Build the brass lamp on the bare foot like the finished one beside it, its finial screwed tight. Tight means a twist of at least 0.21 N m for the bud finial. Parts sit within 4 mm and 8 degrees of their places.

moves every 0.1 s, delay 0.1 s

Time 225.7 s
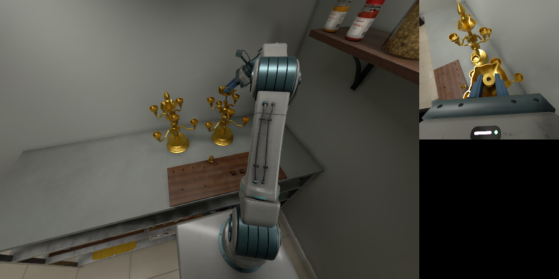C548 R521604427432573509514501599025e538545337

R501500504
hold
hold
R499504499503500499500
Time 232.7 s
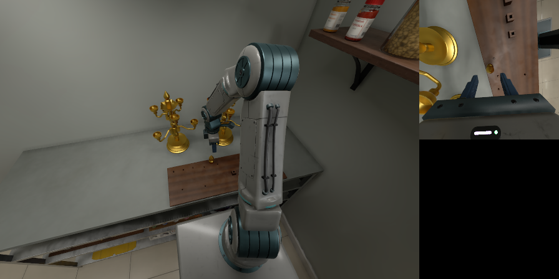C548 R505662377504600501520500402050e529537328

R495528497499487503500
R498518498500494501500
R499510499500498500500
hold
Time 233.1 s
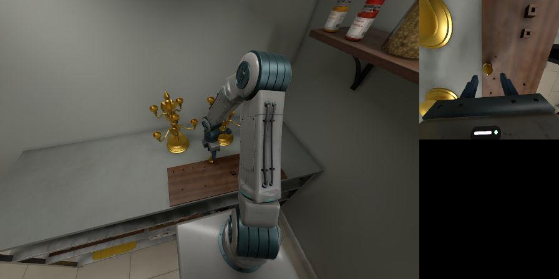C548 R503672376500600500537500407050e529541333

R501501500
hold
hold
hold
hold
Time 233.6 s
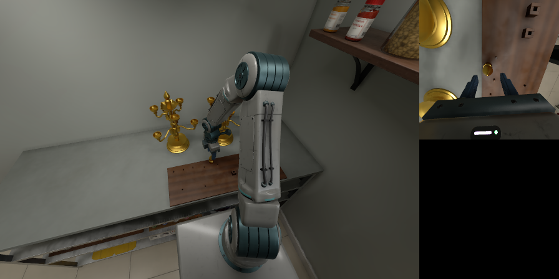C548 R503673376500600500536500407050e529541334

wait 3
R500511501
R500524502
R500536503
R499539503
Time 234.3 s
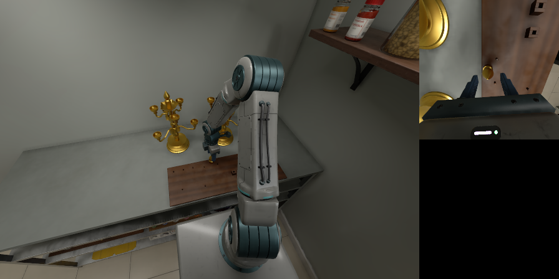C548 R503681376500600500536500407050e527546339

R499534502
R500524501
R501511500
R500503500
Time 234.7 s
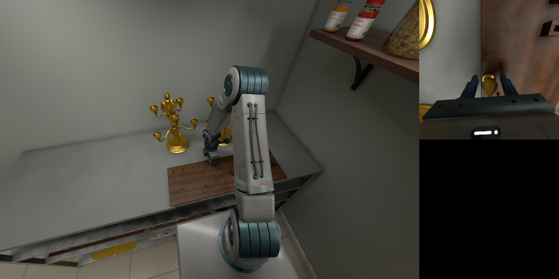C548 R503692377500600500537500407050e524554345

hold
R500500500500500500460
R500500500500500500460
R500500500500500500461
hold
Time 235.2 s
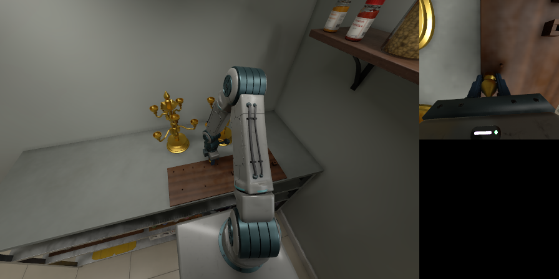C548 R503692377500600500537500407030e524554345

hold
hold
R500490500
R500478500
R501463501500497500500
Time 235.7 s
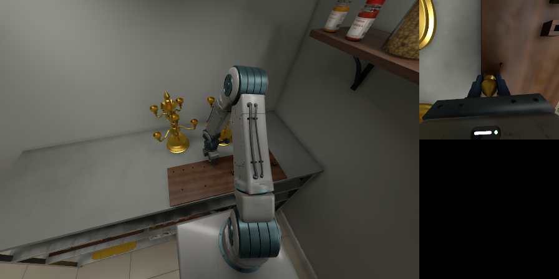C548 R503690377500600500537500407030e524553345

R502452503500493500500
R504445506500488500500
R504444508500484500500
R505447510499481500500
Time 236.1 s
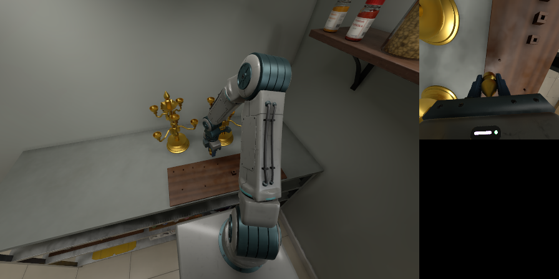C548 R504667379500600501550500414030e533540332

R505450511499480500500
R505453511500480501500
R505456512500480501500
R506458514500480500500
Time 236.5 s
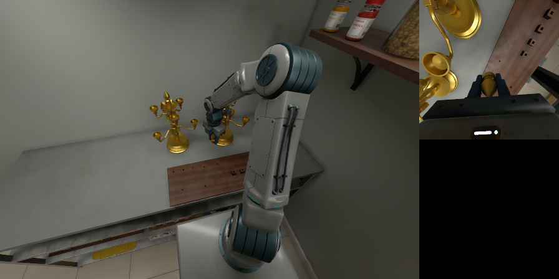C548 R506650383500600500570500429030e538535324

R507460516500480500500
R508461518500480500500
R509462521500481500500
R510464524500481500500
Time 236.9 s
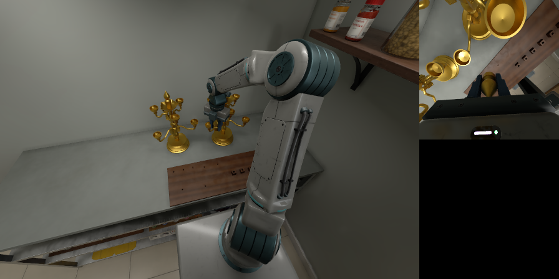C548 R510631391500600500589500454030e543533320

R511466526500480500500
R511468528500480500500
R512469530500480500500
R513470533500480500500
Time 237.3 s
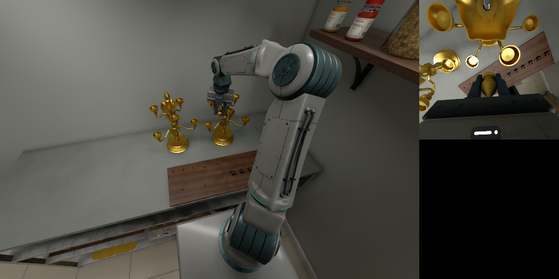C548 R514619401500600500597500477030e546535322

R514472535500480500500
R515476537500482500500
R515482538500485500500
R513491532501490500500
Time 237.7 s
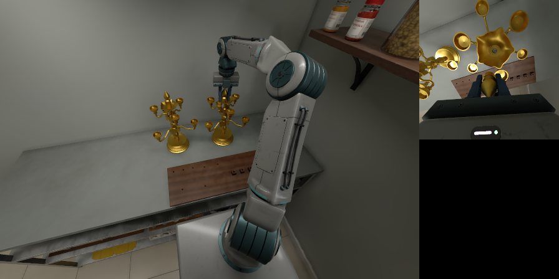C548 R521607417500600500600500506030e548544334

R509498523501495500500
R504500512
R501500504
R501500500500500500500
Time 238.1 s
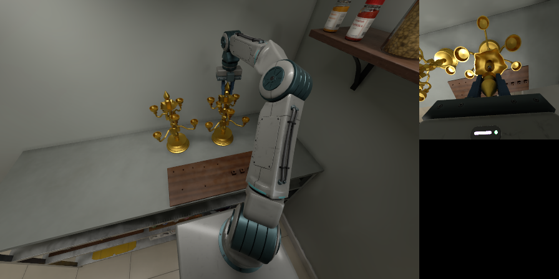C548 R523607424500600500599500511030e548549339

hold
hold
hold
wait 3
R500502507
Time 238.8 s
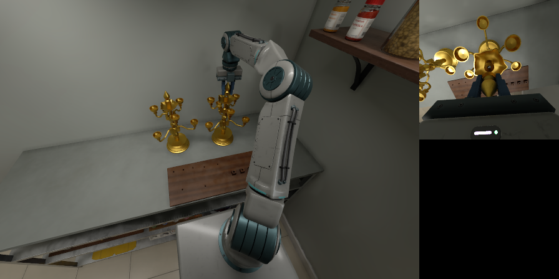C548 R523607423500600500599500511030e548549339

R500505514
R500508513
R499509506
R500507500
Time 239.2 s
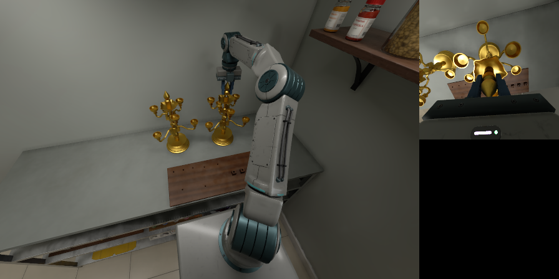C548 R523610428500600500599500511030e547553343

R500507499
hold
hold
R500501500500524500500
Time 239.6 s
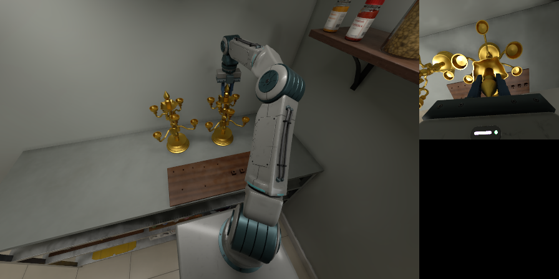C548 R523612428500600500599500511030e547553343

R500501500500547500500
R500501500500560500500
R500501500500560500500
R500501500500560500500
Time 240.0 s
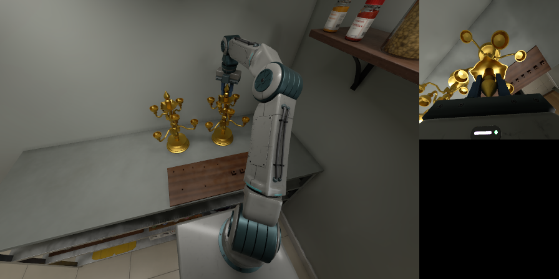C548 R523612428500600500586500450030e544551342

R500501500500560500500
R500501500499561500500
R500501500499561500500
R500501500499561500500
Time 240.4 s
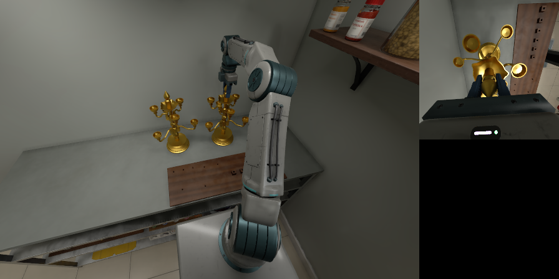C548 R523612428500600501508501400030e538549341

R500501500499560500500
R500501500499560500500
R500501499499561500500
R500501499499561500500
